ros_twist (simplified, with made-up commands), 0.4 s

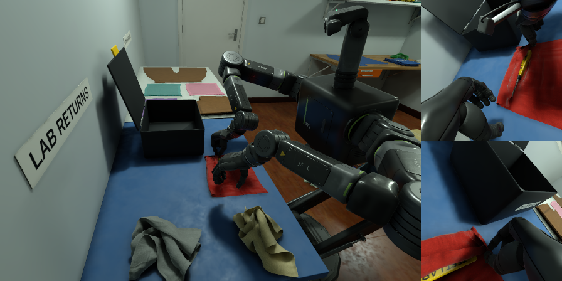R 436 -121 23, 0 0 -100, 58 -81 0, 0, tips 16 41 123, 16 55 124, 7 44 66, -10 42 58, -22 41 52. L 454 128 92, 0 0 -100, -71 70 0, 40, tips 15 -19 124, 21 -75 125, 4 -75 125, -13 -75 122, -28 -77 110. Base. Camera 643 629 577, -19 -82 -53, -98 19 5

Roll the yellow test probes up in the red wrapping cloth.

right_twist: {linear: {x: 0.000, y: -0.001, z: 0.000}, angular: {x: 0.00, y: 0.00, z: 0.00}}
right_gripper: {position: 0.010}
right_thumb: {thumb_x: -0.002, thumb_y: -0.026, thumb_z: 0.005}
right_index: {index_x: -0.003, index_y: 0.023, index_z: 0.007}
right_middle: {middle_x: 0.000, middle_y: -0.001, middle_z: 0.009}
right_ring: {ring_x: 0.000, ring_y: 0.000, ring_z: 0.010}
right_little: {little_x: 0.000, little_y: -0.005, little_z: 0.013}
left_twist: {linear: {x: 0.000, y: 0.000, z: 0.000}, angular: {x: 0.00, y: 0.00, z: 0.00}}
left_gripper: {position: 0.040}
left_thumb: {thumb_x: 0.000, thumb_y: 0.000, thumb_z: 0.000}
left_index: {index_x: 0.000, index_y: 0.000, index_z: 0.000}
left_middle: {middle_x: 0.000, middle_y: 0.000, middle_z: 0.000}
left_ring: {ring_x: 0.000, ring_y: 0.000, ring_z: 0.000}
left_little: {little_x: 0.000, little_y: 0.000, little_z: 0.000}
cmd_vel: {linear: {x: 0.000, y: 0.000}, angular: {z: 0.000}}
